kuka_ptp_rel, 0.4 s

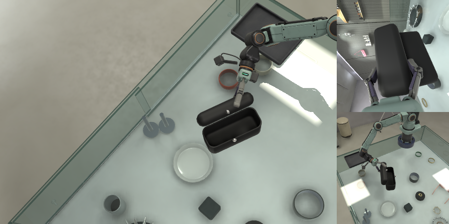R joints 100 92 37 52 -68 55 22, 261 -400 109, 91 37 -19, -10 -24 -96, 70. Camera 602 -122 1256, -17 -33 -93, -66 74 -15

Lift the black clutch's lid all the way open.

PTP_REL {A1 0.05, A2 14.20, A3 26.00, A4 -11.17, A5 11.59, A6 20.83, A7 4.23}
GRIP(59.5)
